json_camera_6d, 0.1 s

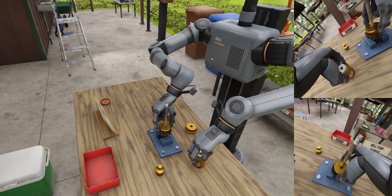R 72 115 762, 11 93 34, -96 19 -21, 26, tips 16 17 124, 26 75 125, 6 44 71, -13 41 63. L 196 210 673, 0 81 58, 88 -28 38, 38, tips 16 -20 123, 26 -75 125, 6 -74 124, -14 -42 56. Base. Camera 625, 1 -82 -58
{"right": {"position": [0.072, 0.115, 0.762], "rotation": [0.259, 0.300, -0.918, -0.959, 0.193, -0.207], "gripper": 0.026, "thumb": [0.016, 0.017, 0.124], "index": [0.026, 0.075, 0.125], "middle": [0.006, 0.044, 0.071], "ring": [-0.013, 0.041, 0.063]}, "left": {"position": [0.196, 0.210, 0.673], "rotation": [-0.471, -0.514, 0.717, 0.882, -0.278, 0.379], "gripper": 0.038, "thumb": [0.016, -0.020, 0.123], "index": [0.026, -0.075, 0.125], "middle": [0.006, -0.074, 0.124], "ring": [-0.014, -0.042, 0.056]}, "base": [0.000, 0.000, 0.000]}

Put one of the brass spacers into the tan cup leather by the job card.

{"right": {"position": [0.072, 0.103, 0.753], "rotation": [0.259, 0.297, -0.919, -0.959, 0.191, -0.209], "gripper": 0.010, "thumb": [0.019, 0.034, 0.121], "index": [0.025, 0.058, 0.121], "middle": [0.006, 0.044, 0.070], "ring": [-0.013, 0.041, 0.063]}, "left": {"position": [0.196, 0.209, 0.673], "rotation": [-0.471, -0.514, 0.717, 0.882, -0.278, 0.380], "gripper": 0.023, "thumb": [0.019, -0.044, 0.117], "index": [0.026, -0.064, 0.123], "middle": [0.006, -0.062, 0.120], "ring": [-0.014, -0.042, 0.056]}, "base": [0.000, 0.000, 0.000]}
